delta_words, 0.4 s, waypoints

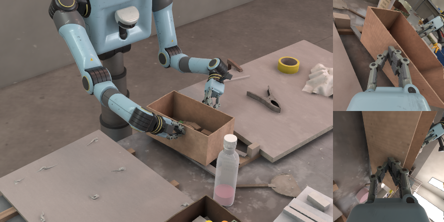R 66 1125 1471, 59 63 51, 32 -76 57, 0. L 191 1130 1611, -17 34 -92, -87 -50 -2, 0. Camera 1254, 1 57 82, 100 -2 0

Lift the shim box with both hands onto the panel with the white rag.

R right 25 up 35 away 5 tipaway 2 tipleft 5 open 1 L right 15 up 30 near 5 tipaway 2 cw 1 tipleft 6
